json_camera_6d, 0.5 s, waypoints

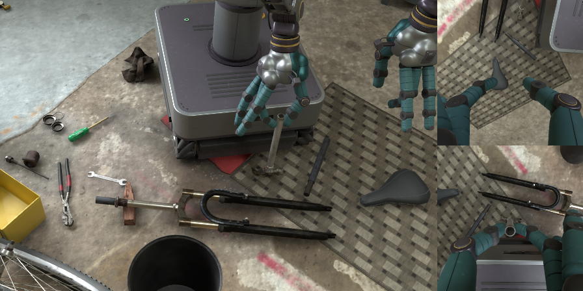R 192 -81 1495, 1 86 51, -98 12 -19, 16, tips 0 -24 231, 37 137 227, 0 21 234, -37 124 232. L 501 -164 1416, -15 66 74, -26 -75 61, 60, tips 0 46 232, 37 -164 206, 0 -43 235, -37 -164 207. Camera 1402, 7 -64 -76
{"right": {"position": [0.192, -0.081, 1.495], "rotation": [0.221, 0.500, -0.837, -0.975, 0.120, -0.186], "gripper": 0.016, "thumb": [0.000, -0.024, 0.231], "index": [0.037, 0.137, 0.227], "middle": [0.000, 0.021, 0.234], "ring": [-0.037, 0.124, 0.232]}, "left": {"position": [0.501, -0.164, 1.416], "rotation": [-0.954, 0.099, -0.281, -0.259, -0.746, 0.613], "gripper": 0.060, "thumb": [0.000, 0.046, 0.232], "index": [0.037, -0.164, 0.206], "middle": [0.000, -0.043, 0.235], "ring": [-0.037, -0.164, 0.207]}}

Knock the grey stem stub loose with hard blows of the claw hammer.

{"right": {"position": [0.190, -0.072, 1.507], "rotation": [0.221, 0.501, -0.837, -0.975, 0.131, -0.179], "gripper": 0.001, "thumb": [0.000, -0.006, 0.224], "index": [0.037, 0.143, 0.224], "middle": [0.000, -0.006, 0.223], "ring": [-0.037, 0.124, 0.232]}, "left": {"position": [0.500, -0.164, 1.416], "rotation": [-0.954, 0.100, -0.281, -0.259, -0.747, 0.613], "gripper": 0.060, "thumb": [0.000, 0.046, 0.232], "index": [0.037, -0.164, 0.207], "middle": [0.000, -0.044, 0.235], "ring": [-0.037, -0.164, 0.207]}}
